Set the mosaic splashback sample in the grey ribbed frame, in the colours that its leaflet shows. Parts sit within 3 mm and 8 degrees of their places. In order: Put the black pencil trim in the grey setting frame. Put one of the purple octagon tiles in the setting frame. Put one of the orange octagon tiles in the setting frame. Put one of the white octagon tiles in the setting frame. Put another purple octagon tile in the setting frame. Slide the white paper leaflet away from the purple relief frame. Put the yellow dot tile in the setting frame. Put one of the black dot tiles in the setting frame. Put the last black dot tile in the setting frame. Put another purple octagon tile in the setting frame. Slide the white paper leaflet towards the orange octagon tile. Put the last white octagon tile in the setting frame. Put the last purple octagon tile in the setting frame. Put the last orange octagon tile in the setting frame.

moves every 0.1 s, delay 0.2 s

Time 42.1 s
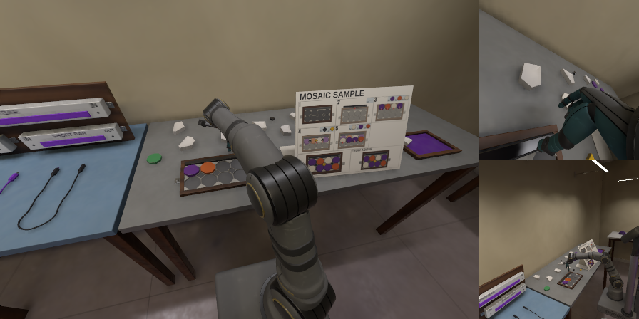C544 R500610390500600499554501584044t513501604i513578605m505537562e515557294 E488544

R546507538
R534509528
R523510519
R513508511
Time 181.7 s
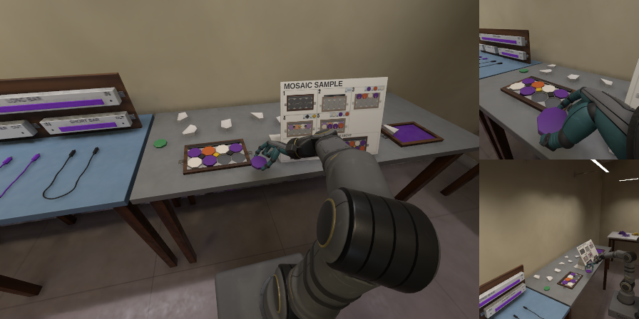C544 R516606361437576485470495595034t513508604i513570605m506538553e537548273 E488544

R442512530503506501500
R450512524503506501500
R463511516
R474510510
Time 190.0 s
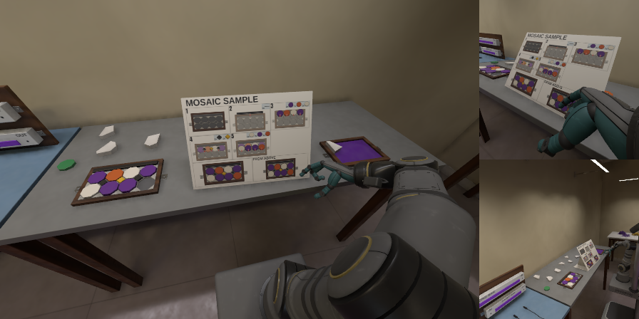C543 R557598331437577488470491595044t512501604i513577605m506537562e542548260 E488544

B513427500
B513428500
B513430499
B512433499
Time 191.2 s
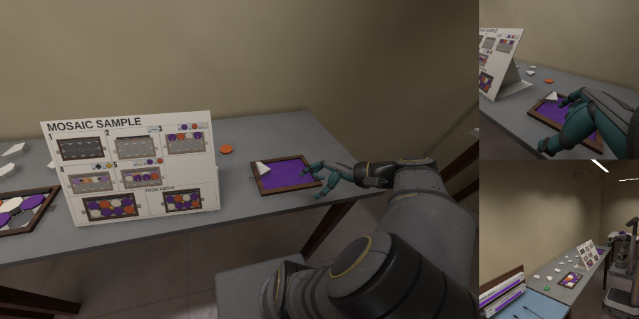C544 R554600330437577488470491595044t512501604i513577605m506537562e538550259 E488544

B505472499
B504478500
B503483500
B502489500
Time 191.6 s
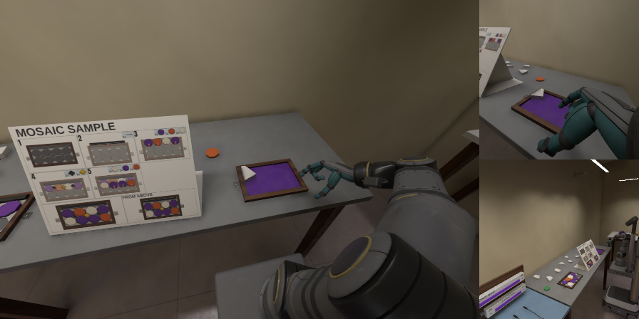C543 R550597335437577488470491595044t512501604i513577605m506537562e534547264 E488544

hold
hold
hold
hold
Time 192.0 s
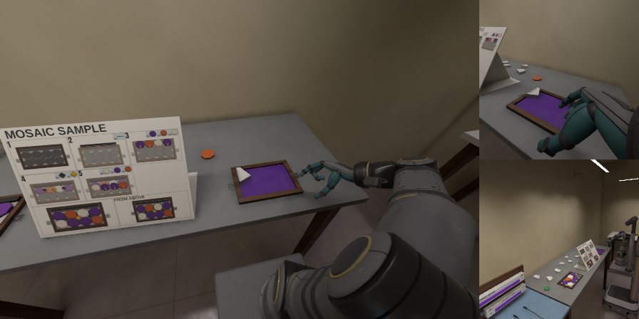C544 R552597329437577488470491595044t512501604i513577605m506537562e536547258 E488544

hold
R495501508500501499500
R489502517500501498500
R479504532500502497500
R471505543500503496500
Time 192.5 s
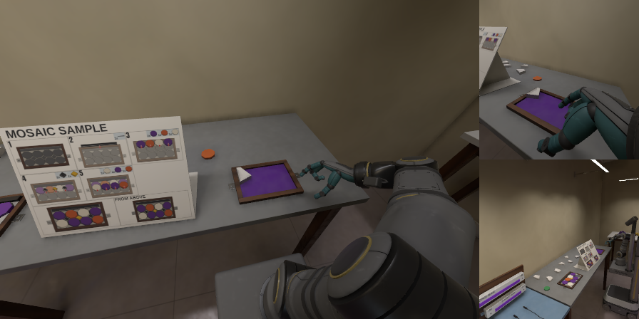C544 R552597330438577488470491595044t512501604i513577605m506537562e537547258 E488544

R462507552500504495500
R456507555500505494500
R452508555500505494500
R449507554500505494500
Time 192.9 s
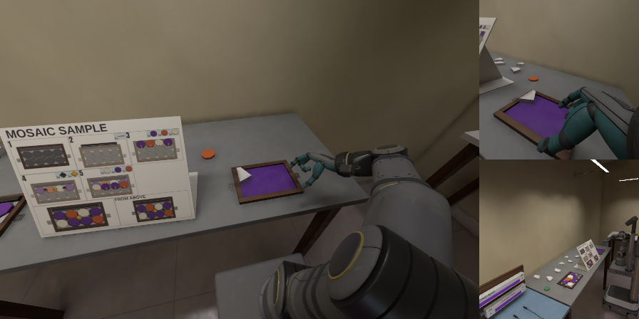C544 R543599343441580489472493596044t512501604i513577605m506537562e537547262 E488544

R446508551500505494500
R443508549500505494500
R440508546501505494500
R438507544501505494500
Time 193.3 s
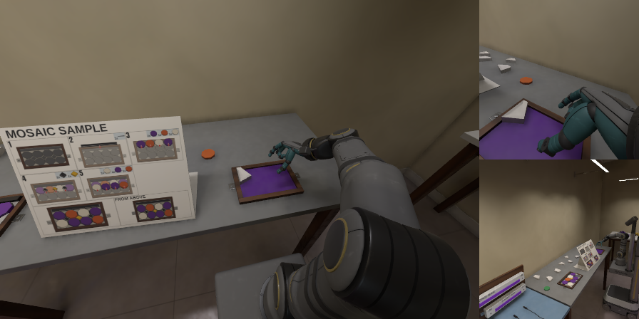C544 R527602359446584491477495597044t512501604i513577605m506537562e537546268 E488544

R436507540500505494500
R434507537500505494500
R432508534500505494500
R431508531500505494500
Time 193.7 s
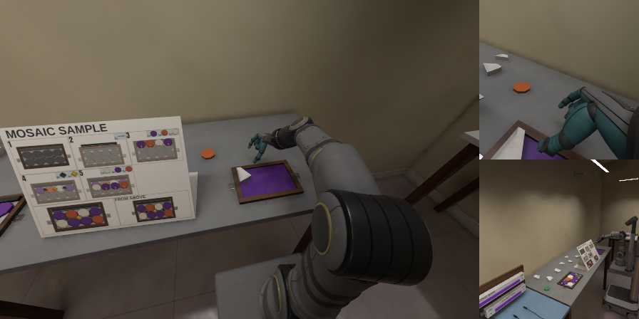C544 R508604373452587493481498598044t512501604i513577605m506537562e535547276 E488544

R430509527500505494500
R431509524500505494500
R438510519501504495500
R448510515501503496500
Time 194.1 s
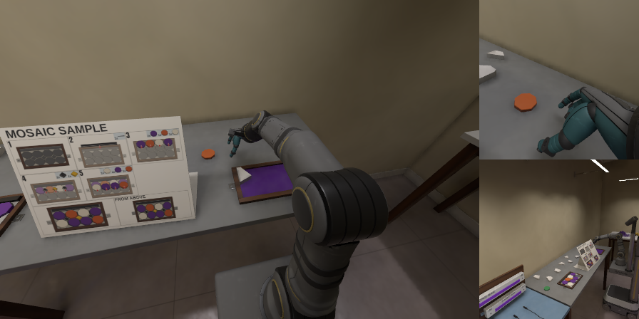C544 R487607382458591494486500599044t512501604i513577605m506537562e530549286 E488544

R463510510501503497500
R475509506
R486507503
R493506502
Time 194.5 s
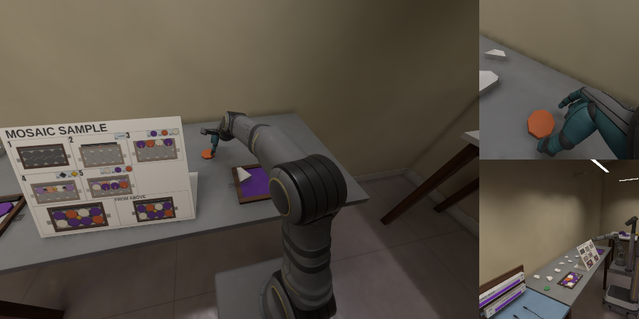C544 R472610386462592496489500599044t512501604i513577605m506537562e525551292 E488544

hold
R499502501500500500500
hold
hold
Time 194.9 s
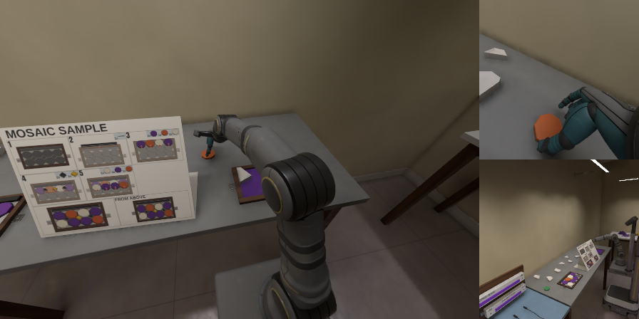C544 R469612387462593496490500599044t512501604i513577605m506537562e524552293 E488544

hold
hold
hold
R502499500
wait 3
R501506500
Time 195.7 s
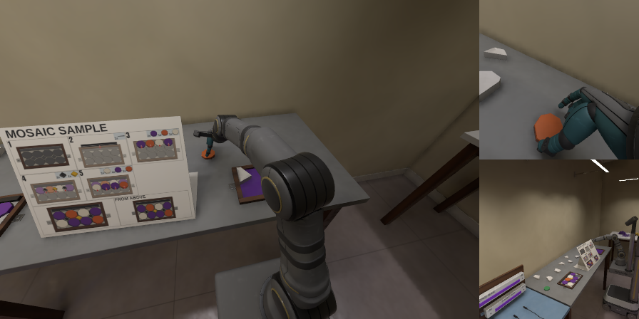C544 R469612387463593496490500599044t512501604i513577605m506537562e524552293 E488544

R502512501500499500500
R502517501
R501517501t501504500i500497500
R501514500t501506500i500495500
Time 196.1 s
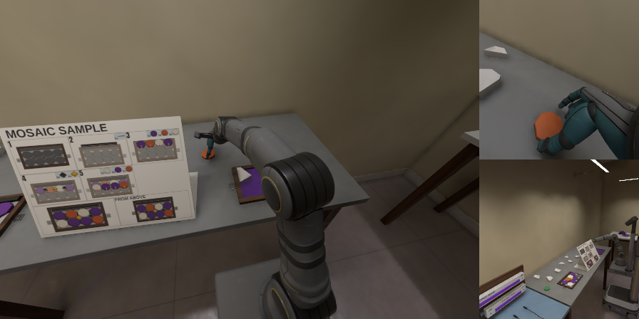C544 R469615387463593496489500599044t512501604i513577605m506537562e524552294 E488544

R500510500i500495500
Rt500505500i500495500
Rt500505500i500495500
Ri500495500
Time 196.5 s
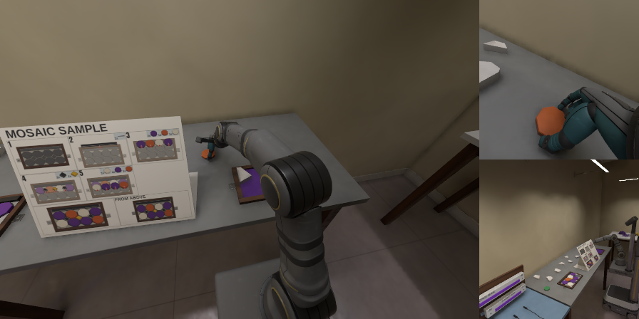C544 R469619387463593496489500599036t513506604i513572605m506537562e524553295 E488544

Rt500502500i500497500
Rt500507500i500492500m500500498
Rt500512500i501488499m500500497
Ri501488499
Rt500514499i501486499m500500497
R501499501m500500497
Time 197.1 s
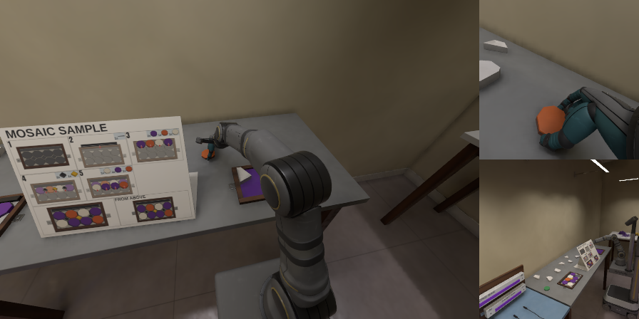C544 R469619387463593496489500599033t513508605i513570605m506537560e524553295 E488544

R501493501
R502486500m500500497
R509475496
R518469491
R534469483t501513499m500500498
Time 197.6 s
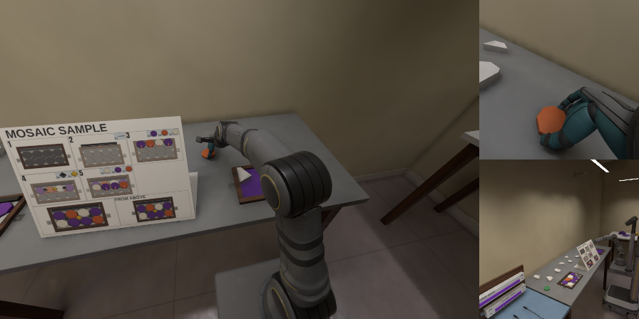C544 R471619387463593496490500600033t512508604i512570605m506537556e524554294 E488544

R547474477
R557481472
R562486469m500501498
R563489468
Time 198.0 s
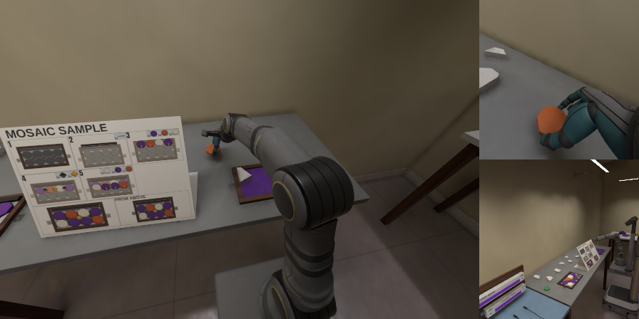C544 R481610382462593497490500600033t512508605i512570605m506537554e530550284 E488544

R564490467
R564491468
R565491468
R565491468
